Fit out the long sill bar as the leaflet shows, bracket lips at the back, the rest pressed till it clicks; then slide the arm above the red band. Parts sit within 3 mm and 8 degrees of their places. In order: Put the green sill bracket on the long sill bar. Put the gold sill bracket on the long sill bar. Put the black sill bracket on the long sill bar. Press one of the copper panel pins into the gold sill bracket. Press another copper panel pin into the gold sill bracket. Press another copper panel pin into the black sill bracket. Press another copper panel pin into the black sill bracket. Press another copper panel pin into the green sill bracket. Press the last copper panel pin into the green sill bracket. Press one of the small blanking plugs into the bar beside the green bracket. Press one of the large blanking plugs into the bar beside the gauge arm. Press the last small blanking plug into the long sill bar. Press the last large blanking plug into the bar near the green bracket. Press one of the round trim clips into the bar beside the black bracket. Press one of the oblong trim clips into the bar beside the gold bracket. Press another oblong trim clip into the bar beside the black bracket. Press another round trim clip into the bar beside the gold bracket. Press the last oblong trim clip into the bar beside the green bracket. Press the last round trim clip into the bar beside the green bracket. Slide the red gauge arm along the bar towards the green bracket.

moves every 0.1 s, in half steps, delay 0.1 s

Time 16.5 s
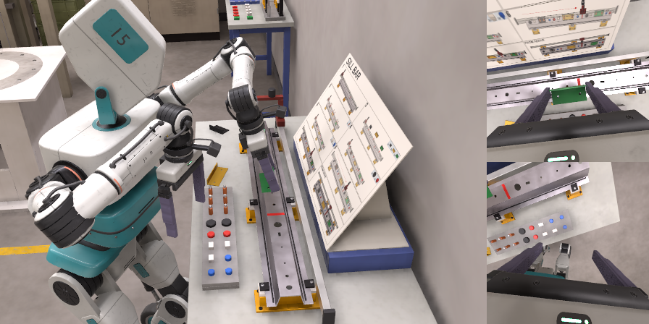C534 R466697477501600500461501408128e421651424 L523707528530595503507501400090e498642604

R449500413e417518461 L517520395e501514400
R450502411e423530465 L517520393e495518399
R452502411 L517522395
R451502413 L517522397
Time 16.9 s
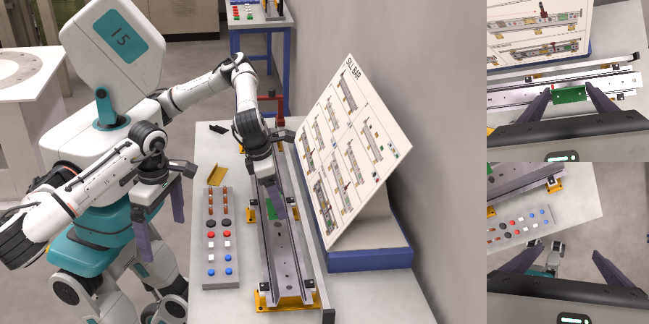C534 R455697457500600501461501408128e401655414 L526712504530595503507501400090e499645580

R451504415 L516522405
R453506418 L515522417
R460508430e440522495 L512522437
R469510445e448512499 L510520459
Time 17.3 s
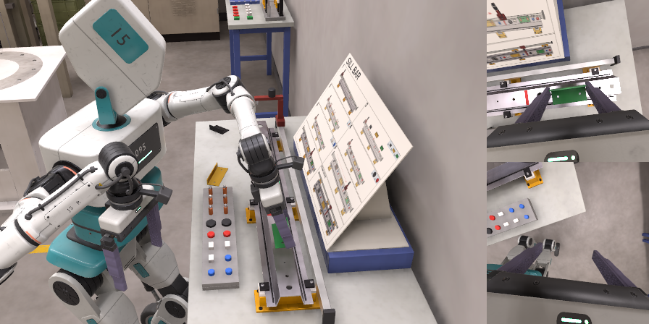C534 R445698438500600501461501408128e385664410 L529718485530595503507501400090e494653558

R481514466e468508501 L508516479
R491516483 L505512492498500500500
R497510494
hold
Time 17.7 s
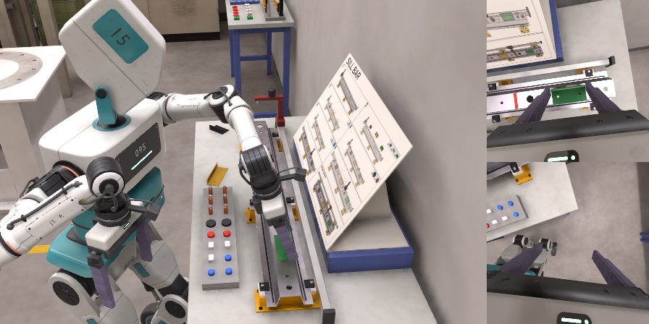C534 R441701432500600500461500408128e377667410 L531721480530595502507500400090e492658552

hold
hold
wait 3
L500510500
L500522502
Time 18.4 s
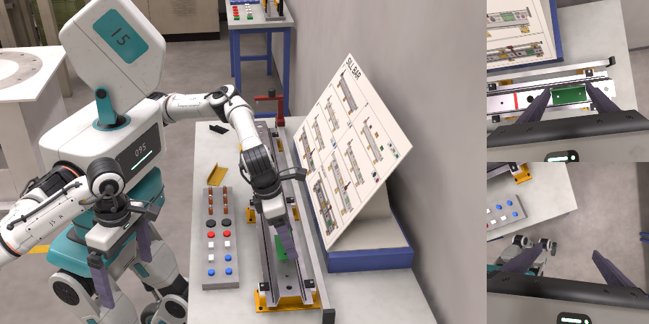C534 R441701432500600500461500408128e377667410 L531721480530595502507500400090e492657552

L500528502
L500526500
L500520500
L500512500
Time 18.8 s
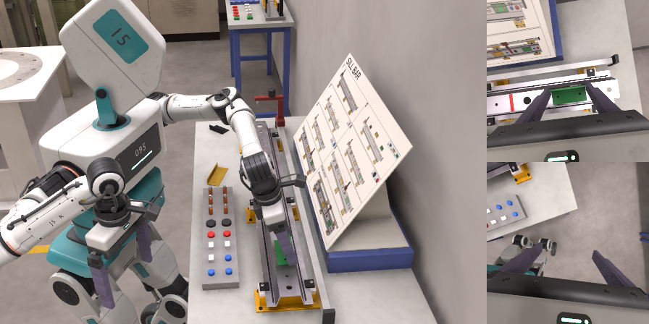C534 R441701432500600500461500408128e377667410 L531726481530595502507500400090e493660553

L500508500
L500506500
hold
hold
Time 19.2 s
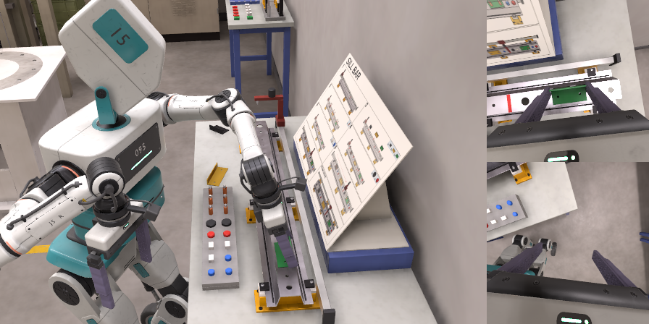C534 R441701432500600500461500408128e377667410 L531728481530595502507500400090e493660553

hold
L500506500500502500513
hold
hold
hold
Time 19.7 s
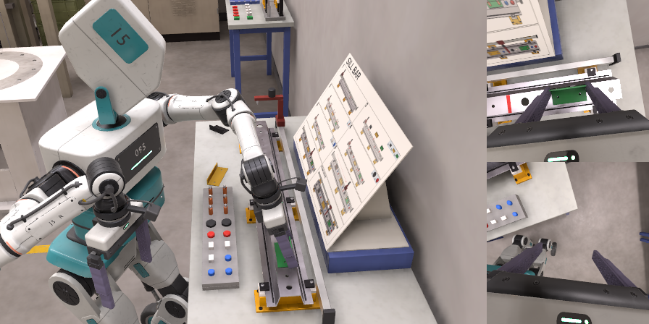C534 R441701432500600500461500408128e377667410 L531728481530595502506500400090e493661553

hold
hold
L500492500
L500480500
